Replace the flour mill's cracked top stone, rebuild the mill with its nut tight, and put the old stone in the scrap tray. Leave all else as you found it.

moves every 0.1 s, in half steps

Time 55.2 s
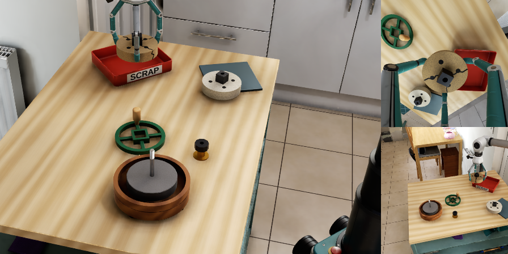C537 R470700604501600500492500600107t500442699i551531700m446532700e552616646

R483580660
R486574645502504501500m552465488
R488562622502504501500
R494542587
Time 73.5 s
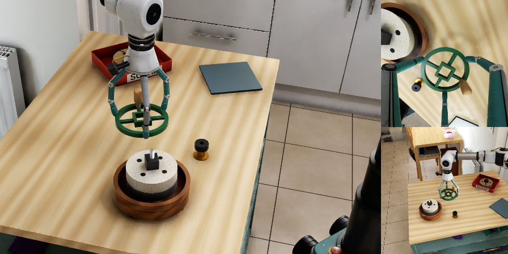C537 R478706530500600499479501598123t500434699i558535700m439536700e531626606

R534370354
R536394341
R537428329
R535468338
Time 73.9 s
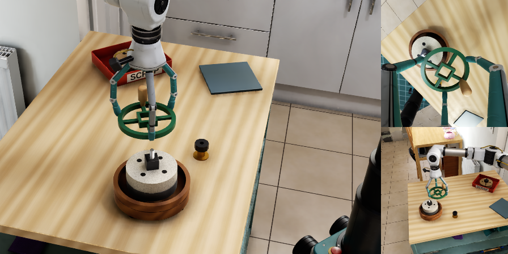C537 R483691505500600500479500598123t500434699i558535700m439536700e526621587

R530508362502498501500
R523524403i448470493m554465492
R516524447
hold
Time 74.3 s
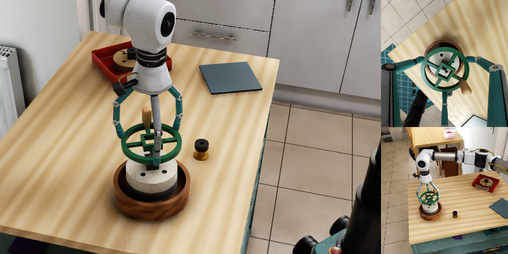C537 R485694491500600501478499598123t500434699i558535700m439536699e527621571

hold
hold
hold
R504520498
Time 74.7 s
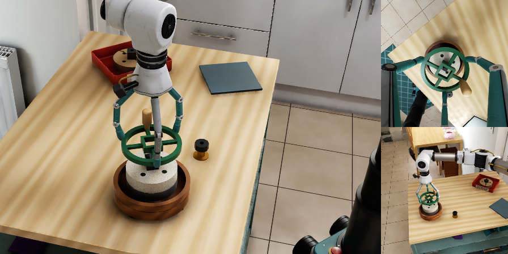C537 R485695490500600500478500598123t500434699i558535700m439536699e527622570

R504544498500502500500
R504556498
R504556501
R506552499
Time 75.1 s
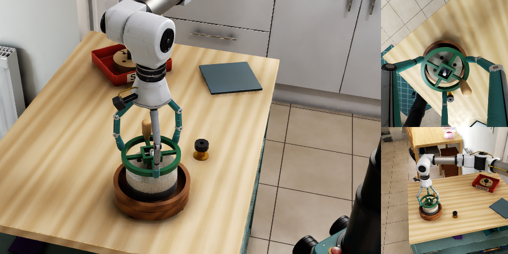C537 R485703490500600500479500598123t500434699i558535700m439536699e527625570

R506550502
R504538501
hold
hold
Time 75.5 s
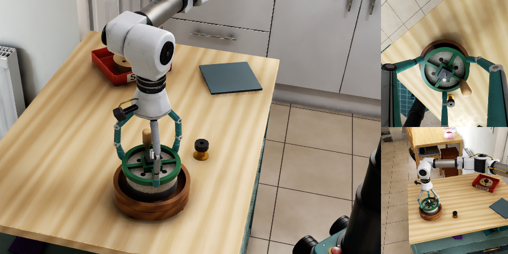C537 R485709490500600500479500598123t500434699i558535700m439536699e528628569

hold
R504500498t499531499i461477497m541474497
Rt500510501i487492501m514491501
R504498498t500499500i501500500m499500500
R506492499t500499500i501500500m499500500
R506470499t500498500i501501500m499500500
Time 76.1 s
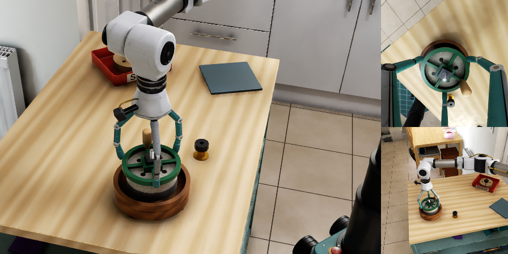C537 R485708490500600500479500598128t500432699i560536700m437537699e528628569

R506442499500498500500t500498500i501501500m499500500
R509408504500490500500t500493500i504502500m496502500
R517390514500480500500t500492500i506502500m495503500
R536394538500468500500m498501500
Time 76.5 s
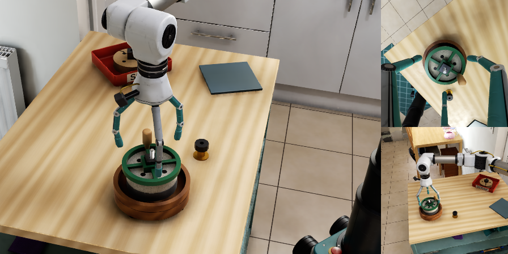C537 R486697490499600500475500597139t500425699i564538700m433539699e527623571

R557414565500456500500i502500500m501499500
R578458593501446498500
R593500611501438498500
R598542614501434498500
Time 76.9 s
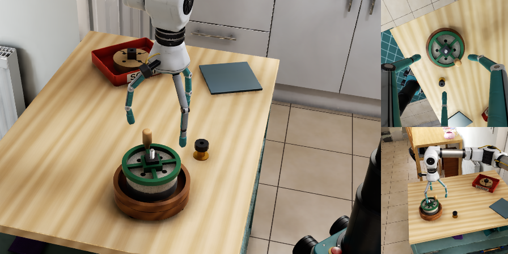C537 R495688502499600499451500587140t500423699i566538700m434538699e526620586

R598570614503432500500
R593590607503432500500
R588600597502436497500
R572596579502444497500e529524587
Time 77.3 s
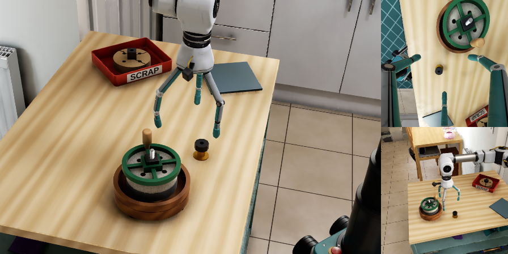C537 R509700519498600500424499565140t500423699i566538700m434538699e530624605

R556580560501452498500
R536552536501468498500
hold
R511512505
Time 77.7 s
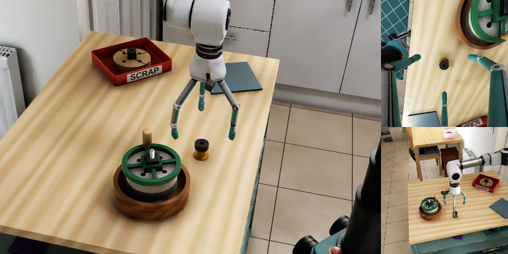C537 R516710527499600500412499547140t500423699i566538700m434538699e533626613

hold
hold
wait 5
R502502497
hold
